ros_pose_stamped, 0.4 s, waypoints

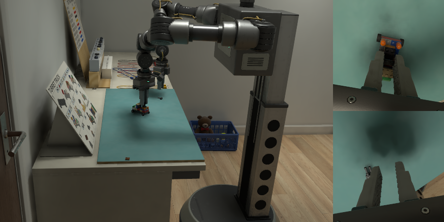R 389 -277 69, 0 0 -100, -53 -85 -1, 21. L 498 -14 76, -1 0 -100, 69 72 0, 15. Base. Camera 610 1609 668, -13 -92 -36, -99 12 4
right_pose: {position: {x: 0.3890, y: -0.2769, z: 0.0687}, orientation: {x: -0.962, y: 0.273, z: -0.002, w: 0.003}}
right_gripper: {position: 0.0214}
left_pose: {position: {x: 0.4978, y: -0.0143, z: 0.0756}, orientation: {x: -0.373, y: -0.928, z: 0.001, w: 0.003}}
left_gripper: {position: 0.0152}
base: {forward: 0.0000, left: 0.0000, turn_left: 0.000}

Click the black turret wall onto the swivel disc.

right_pose: {position: {x: 0.3887, y: -0.2765, z: 0.0687}, orientation: {x: -0.962, y: 0.273, z: -0.002, w: 0.003}}
left_pose: {position: {x: 0.4974, y: -0.0141, z: 0.0682}, orientation: {x: -0.374, y: -0.927, z: 0.001, w: 0.003}}
left_gripper: {position: 0.0000}
base: {forward: 0.0000, left: 0.0000, turn_left: 0.001}
